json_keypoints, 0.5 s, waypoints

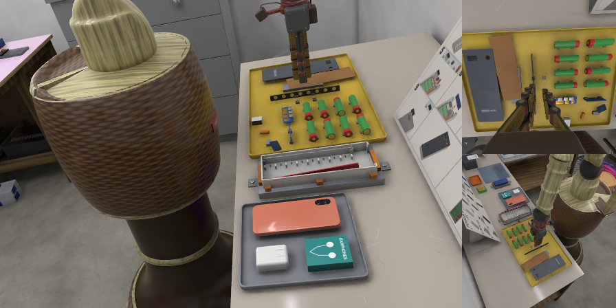R 416 146 837, 1 -2 -100, 7 -100 2, 15. Camera 435 -822 1314, -20 79 -58, 98 11 -19
{"arm": {"points": [414.9, 148.4, 957.1, 414.2, 163.7, 836.8, 416.8, 128.7, 837.4]}}

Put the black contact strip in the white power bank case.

{"arm": {"points": [416.1, 162.9, 936.7, 414.5, 180.2, 816.7, 417.1, 145.2, 816.7]}}
